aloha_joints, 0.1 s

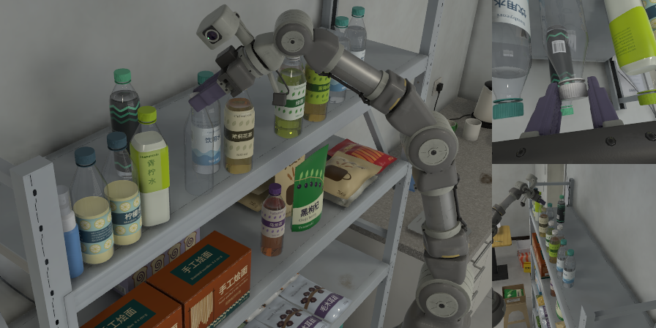R joints -17 9 18 51 -6 70 3, 493 278 1974, 66 40 -64, -52 86 0, 35. Torso joints 578. Camera -264 1122 2520, 52 -68 -52, -79 -62 3
[-0.301, 0.166, 0.323, 0.891, -0.100, 1.217, 0.044, 0.38, 0.578]

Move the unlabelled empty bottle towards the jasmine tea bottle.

[-0.299, 0.164, 0.322, 0.895, -0.098, 1.215, 0.043, 0.00, 0.578]
